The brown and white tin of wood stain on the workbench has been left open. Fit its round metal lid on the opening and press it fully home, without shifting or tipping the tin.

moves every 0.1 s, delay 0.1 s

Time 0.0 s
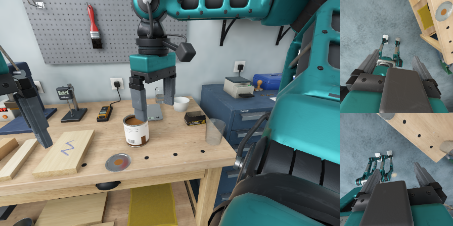C528 R486540336500600500557500582094e559487328 L443532284500600500558500582094e409489220

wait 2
R498501500499503502500
R494502500496507505500
R490504500493511509500e506507502
R487504500491515512500e509509501
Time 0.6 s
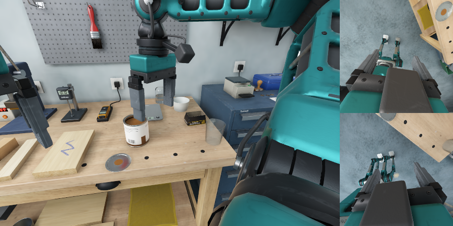C528 R484541336495600496563506577094e561489329 L443532284500600500558500582094e409489220

R483504500489519514500e511514503
R478503502485523517500e512518504
R474500504481527519500e513521505
R471497507477531520500e513524506
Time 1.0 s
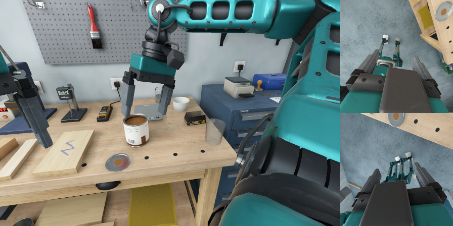C528 R476542337468593482579536550094e566496330 L443532284500600500558500582094e409489220

R468495511472534521500e512527507
R467492516468536521500
R466489522463537521500
R467489528459537520500e505535509
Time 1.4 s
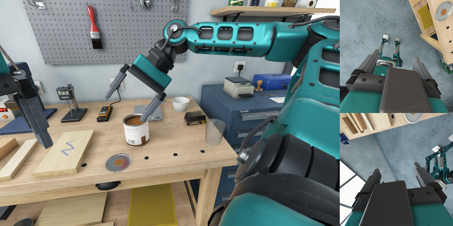C528 R462539342430566473571568483094e570509334 L443533284500600500558500582094e409490220

R469491534455537519500e501537510
R471495539451536518500e497534510
R473502543448534517500e493533511
R475510545446532516500e488533512
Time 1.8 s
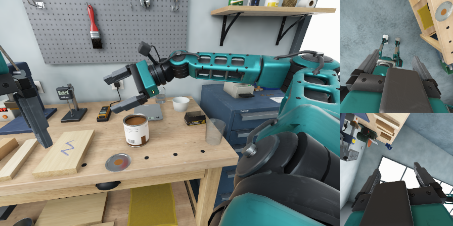C528 R448536358404526487523541412094e569524338 L443532284500600500558500582094e409489220

R476519543446530515500e484534512
R478530540447529513500e481531512
R479537534448527511500e478527511
R479543527451526509500e474522511
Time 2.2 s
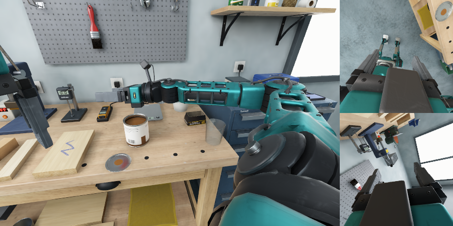C528 R438547376402508519479461410094e560538343 L443533284500600500558500582094e409490220

R481548520454525508500e473518510
R484549513458524506500e472515509
R487550507463523504500e472512508
R490548501468522503500e473508507
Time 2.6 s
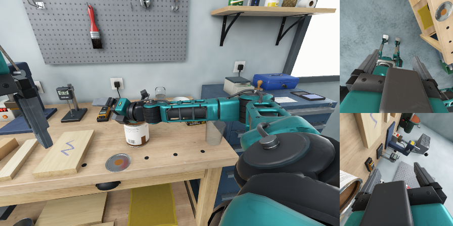C528 R430568383413521545462413467094e548545347 L443532284500600500558500582094e409490220

R493542498473520502500e473505506
R496537496478519501500e477505504
R499533495482517500500e479504503
R500527495486515499500e481501503
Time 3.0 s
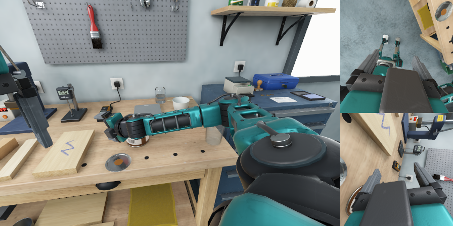C528 R427586382428539558462409514094e537547349 L443532284500600500558500582094e409490220

R501521495489513499500e482498503
R502515496492510499500e487498502
R502510497495507499500e492499501
R501506498497504500500
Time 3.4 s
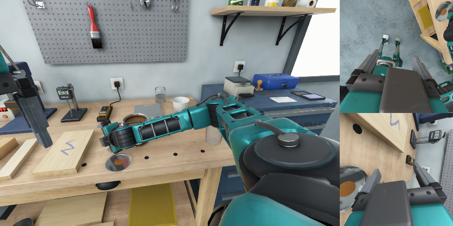C528 R428594381440549563465413534094e531547350 L443532284500600500558500582094e409489220

R500503499499502500500
hold
hold
R501505500
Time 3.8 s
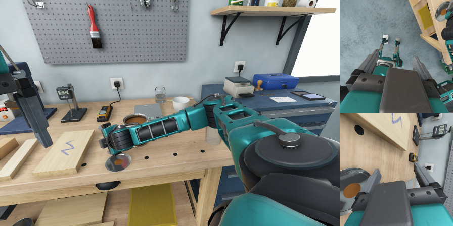C528 R428596380441550564466413537094e530547350 L443532284500600500558500582094e409489220

R501509499
R501509498
R502506497
R505504495
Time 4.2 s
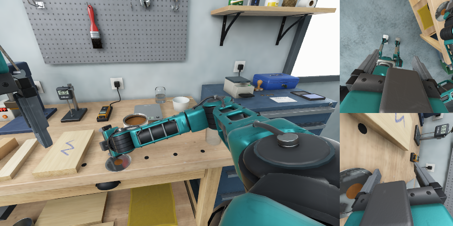C528 R428598380441550564466413537093e530548350 L443532284500600500558500582094e409489220

R508504492
R509504490
R509504490
R508504491
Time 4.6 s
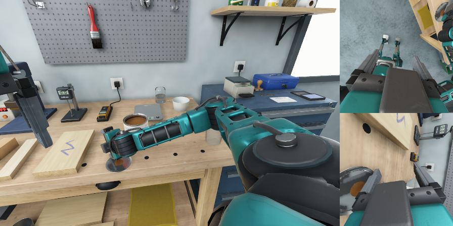C528 R431598377441549564467413536092e533548349 L443532284500600500558500582094e409489220

R507504493
hold
hold
hold
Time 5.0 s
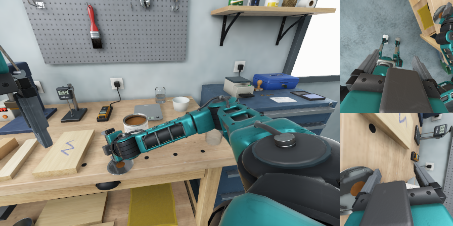C528 R432598375441549564467413536092e534548349 L443532284500600500558500582094e409489220

R505494495505503503460
R510485490510505507460
R516486481513506510460
R522494471514506510460
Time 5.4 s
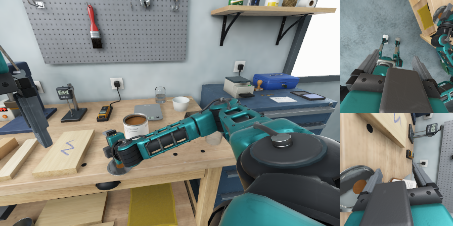C528 R437594370441535573477406526076e536551348 L443532284500600500558500582094e409489220

R525499466514506511460e501516495
R526500466514506511460
R526501466514506510468
R526505466513506509500
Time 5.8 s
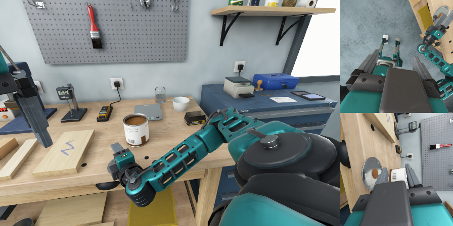C528 R448594355445509583494400507040e536559345 L443532284500600500558500582094e409489220

R522516471508504506500
R516528477
R508535489e492518491
R501535500e490514493
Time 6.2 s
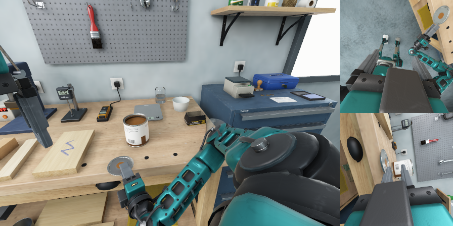C528 R456604346447500585500400500026e534569341 L443532284500600500558500582094e409489220

R494522509
R492509513500500500500
R494502510
hold
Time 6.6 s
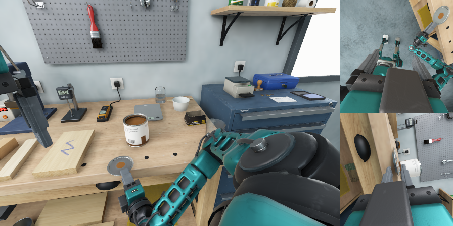C528 R453610350447500585500400500026e531571340 L443532284500600500558500582094e409489220

hold
hold
R500500500500500500486
hold
hold
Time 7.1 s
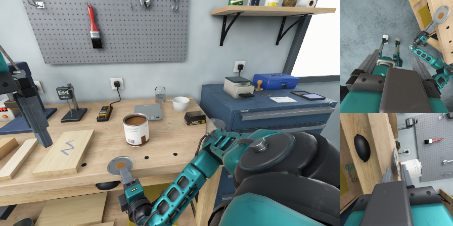C528 R453610350447500585500400500018e531571340 L443532284500600500558500582094e409489220

hold
hold
hold
R500500499500500500488
hold
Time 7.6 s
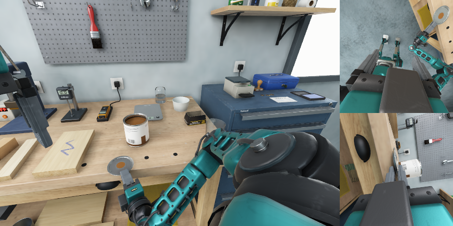C528 R453610350447500585500400500004e531571340 L443532284500600500558500582094e409489220

hold
hold
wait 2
R500491500
R500479501
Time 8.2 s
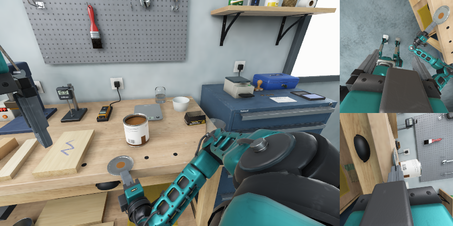C528 R453610349447500585500400500002e532570341 L443532284500600500558500582094e409489220

R500466504500503500500
R500457506500505500500
R501452506500505500500e503481509
R503450507500505500500e503479509
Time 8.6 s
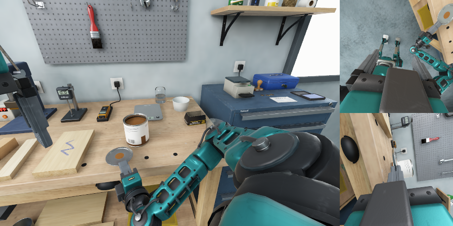C528 R453594351451501587500400501002e534563344 L443532284500600500558500582094e409489220

R505454516501506500500e508479508
R508462527501506500500e515477507
R510477540500505500500e519477504
R511491547500505500500e520481502
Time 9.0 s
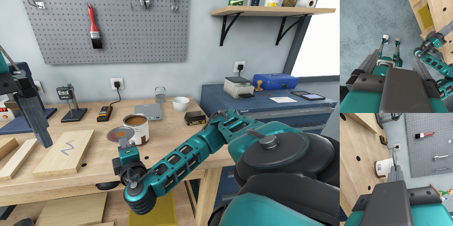C528 R456576360459500591500400500002e540553347 L443532284500600500558500582094e409489220

R511499548500505501500e515486500
R509502543500505501500
R508502532500505500500
R506502521500505500500
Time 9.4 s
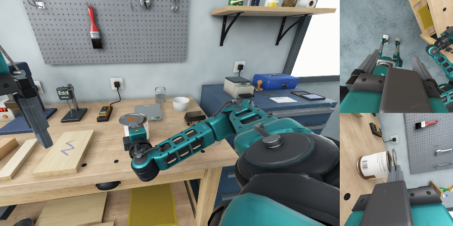C528 R460575380466500594500400500002e545549347 L443532284500600500558500582094e409490220

R503501511
R500500503500501500500
hold
R500500499
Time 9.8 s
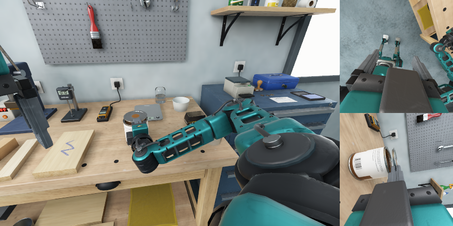C528 R461576384470500595500400500002e545549347 L443533284500600500558500582094e409490220

hold
hold
R500506501
R499511502
R499512503
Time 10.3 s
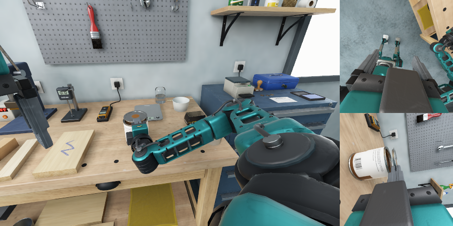C528 R461577385470500595500400500002e544550347 L443532284500600500558500582094e409490220

R499510502
R499507501
R499505501
hold
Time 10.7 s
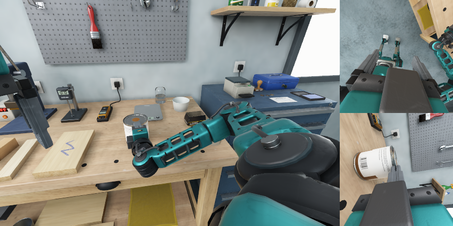C528 R460581385470500595500400500002e543552347 L443532284500600500558500582094e409490220

hold
hold
R500502500499500499512
hold
R500502501500500500500
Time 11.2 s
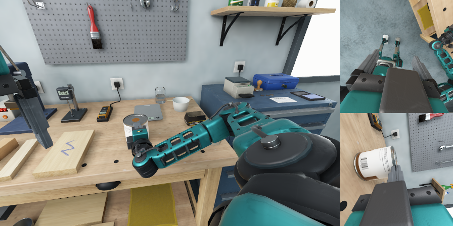C528 R460582385470500595500400500008e543552347 L443533284500600500558500582094e409490220

hold
R501499497
R503499491
R504496490
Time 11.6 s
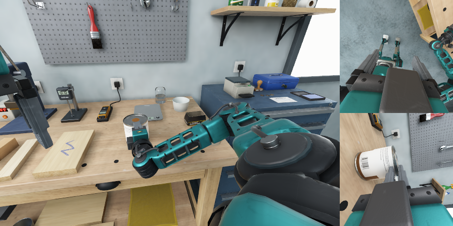C528 R461582385470500595500400500014e543552347 L443532284500600500558500582094e409490220

R502492493
R500491499
R499495503
R498498506
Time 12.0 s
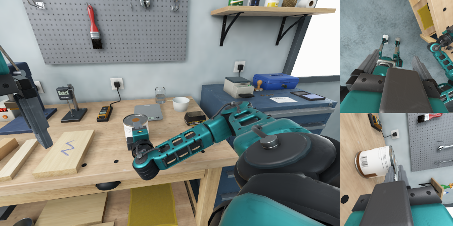C528 R461579382470500595500400500014e544551347 L443532284500600500558500582094e409490220

R498499507
R498500507
R498501506
R498501504
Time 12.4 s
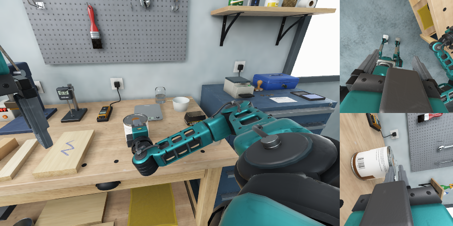C528 R461579385470500595500400500014e544551347 L443532284500600500558500582094e409490220

R499500502
hold
hold
R500495501492500498485
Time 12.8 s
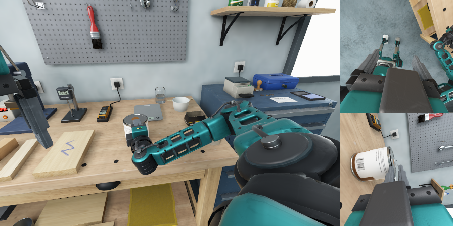C528 R460579386470500595500400500014e544551347 L443532284500600500558500582094e409490220

R500490502484500495500
R499489506482500494500
R497493510482500494500
R496497513482500495500
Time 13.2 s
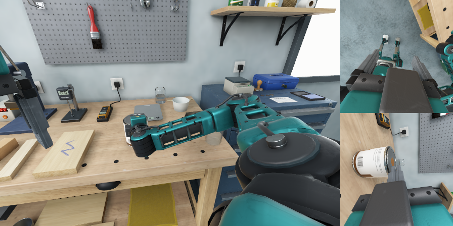C528 R460575388471523593493403522000e546546348 L443532284500600500558500582094e409490220

R495499515482500495500
R495501516481500494500
R495502515481500494500
R495505514482500495500e489492504
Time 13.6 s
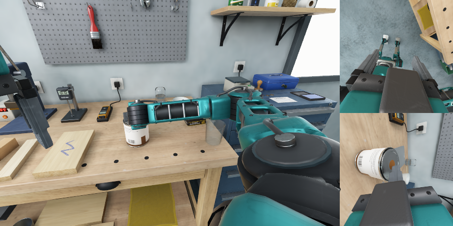C528 R457575395475553581484415551000e545541349 L443532284500600500558500582094e409490220

R495507513483500495500
R497507509489500497500
R498508505
R500509503
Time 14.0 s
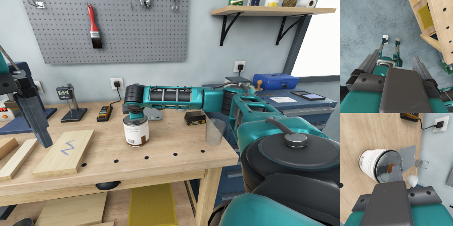C528 R456578400477567571480426564000e541540350 L443532284500600500558500582094e409489220

R501509501
R500511500
R500517500
R500524500
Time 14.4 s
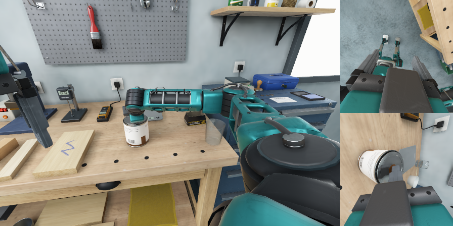C528 R455579401477565572481424562000e541541350 L443532284500600500558500582094e408490220

R500530500
R500534500
R500538500
R500538500
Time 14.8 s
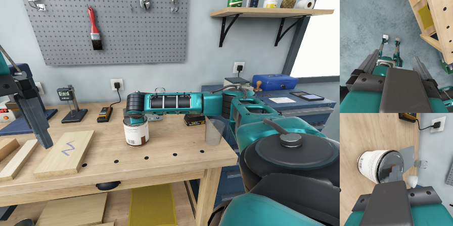C527 R455580402475562575483421559000e541542351 L443532284500600501558500582094e408490221

hold
hold
R500527500
R500516500
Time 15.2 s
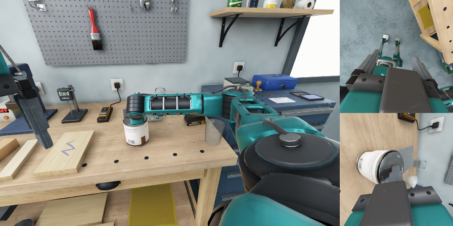C527 R455580401476562575483421559000e541542351 L443532284500600500558500582094e408490221

R500503500
R501489499495500497540
R502473494497500499540
R504459488499500500540
